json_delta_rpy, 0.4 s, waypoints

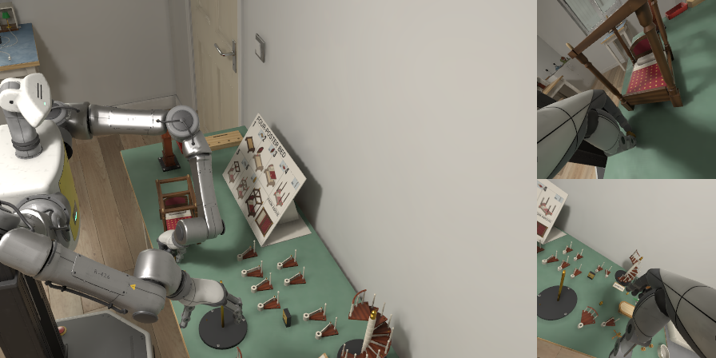R 438 -476 310, 0 0 -100, 100 0 0, 104, tips 9 -10 133, 25 112 135, 7 113 135, -11 113 131. L 396 -2 21, 0 0 -100, 58 -82 0, 1, tips 16 -38 135, 17 -63 136, 7 -47 80, -11 -44 71. Base. Camera 346 -1270 1376, 21 75 -63, 97 -25 3

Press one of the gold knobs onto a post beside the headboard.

{"right": {"position": {"x": 0.0, "y": -0.1, "z": 0.0}}, "left": {"position": {"x": -3.1, "y": -0.2, "z": 13.0}, "rotation": {"roll": -0.4, "pitch": 0.0, "yaw": -0.5}, "grip": 0.00, "thumb": {"thumb_x": 1.0, "thumb_y": -5.5, "thumb_z": -1.5}, "index": {"index_x": 0.0, "index_y": 5.0, "index_z": -2.0}, "middle": {"middle_x": 0.0, "middle_y": 0.0, "middle_z": -4.0}, "ring": {"ring_x": 0.0, "ring_y": 0.0, "ring_z": -3.0}}, "base": {"forward": -0.1, "left": 0.1, "turn_left": 0.0}}
